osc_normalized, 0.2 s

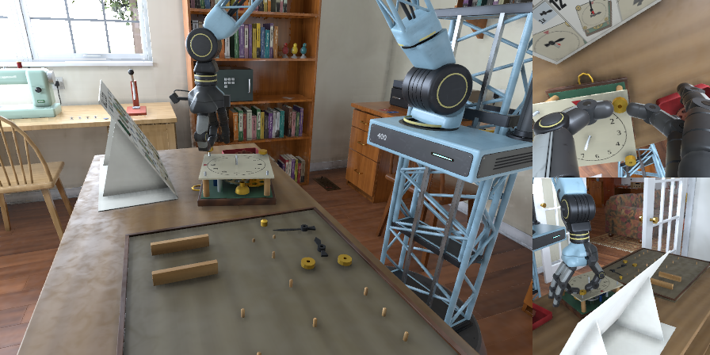R 635 -256 103, 0 -3 -100, -55 -83 2, 18, tips 0 -23 158, 30 96 176, 0 18 161, -30 95 176. Base. Camera 912 663 396, -42 -83 -38, -89 45 2

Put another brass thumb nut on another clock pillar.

[0.001, 0.001, -0.038, 0.000, 0.000, 0.000, 0.96, 0.000, 0.000, 0.000, 0.000, 0.000, 0.000, 0.000, 0.000, 0.000, 0.000, 0.000, 0.000, 0.000, 0.000, 0.000]
